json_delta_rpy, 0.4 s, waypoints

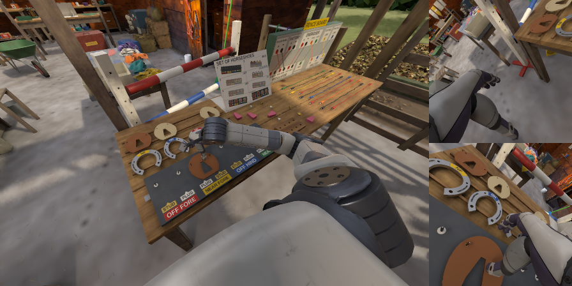R 479 -200 933, 1 0 -100, 100 1 1, 74, tips 15 3 124, 24 91 125, 6 92 126, -10 40 66, -22 39 59. L 530 401 1046, 0 0 -100, -94 34 0, 96, tips 15 12 123, 21 -106 124, 4 -106 125, -13 -107 122, -28 -104 102. Base. Camera 115 -42 1424, 55 -37 -75, -55 -83 0

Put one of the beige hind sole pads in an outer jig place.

{"right": {"position": {"x": 0.1, "y": -1.2, "z": -0.6}, "rotation": {"roll": 0.1, "pitch": 0.0, "yaw": 0.0}, "thumb": {"thumb_x": 0.0, "thumb_y": -0.1, "thumb_z": 0.0}, "index": {"index_x": 0.0, "index_y": 0.7, "index_z": -0.1}, "middle": {"middle_x": 0.1, "middle_y": -0.1, "middle_z": -0.4}, "ring": {"ring_x": 0.0, "ring_y": -0.1, "ring_z": 0.0}, "little": {"little_x": 0.2, "little_y": 0.0, "little_z": 0.1}}, "left": {"position": {"x": 0.0, "y": -1.4, "z": 0.6}, "rotation": {"roll": 0.1, "pitch": 0.0, "yaw": 0.0}}, "base": {"forward": 1.0, "left": -61.4, "turn_left": 0.1}}
